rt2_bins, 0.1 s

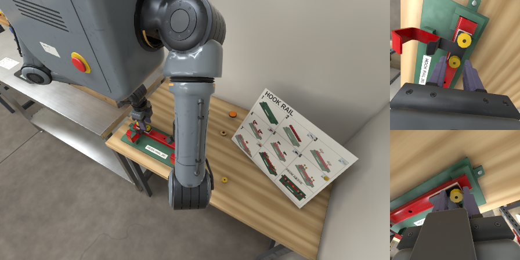R 136 -163 64, 0 0 -100, -31 -95 1, 34. L 135 80 88, 0 0 -100, 99 17 0, 36. Base. Camera -300 -445 917, 51 30 -81, 50 -87 -1

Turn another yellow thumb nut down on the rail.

0 128 128 128 129 127 170 162 128 130 131 128 128 143 158 128 128 128
